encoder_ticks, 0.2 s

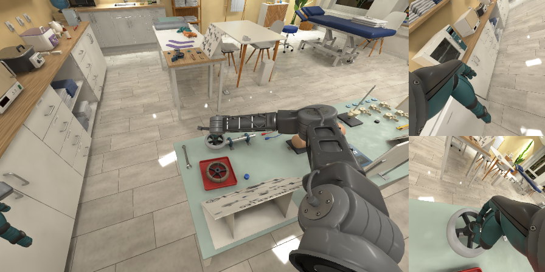R joints 23 83 -46 95 41 -69 99, 451 -629 95, 0 1 -100, 29 -96 -1, 2, tips 18 34 106, 20 58 108, 6 45 63, -10 42 56. L joints 81 25 -62 96 49 -97 58, 599 60 390, 0 0 -100, -100 0 0, 96, tips 15 12 123, 21 -106 124, 4 -106 125, -13 -107 122. Torso joints 522. Head -60 47. Camera 200 -69 767, 35 -59 -73, -86 -51 0
2305,2992,1530,3133,2520,1260,3177,2,18,34,106,20,58,108,6,45,63,-10,42,56,2968,2329,1344,3137,2610,941,2705,96,15,12,123,21,-106,124,4,-106,125,-13,-107,122,522,1370,2582

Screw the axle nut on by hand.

2409,2869,1518,3029,2522,1007,3363,0,19,41,103,20,50,103,6,45,63,-10,42,57,2968,2329,1345,3136,2610,941,2705,96,15,12,123,21,-106,124,4,-106,125,-13,-107,122,522,1372,2582
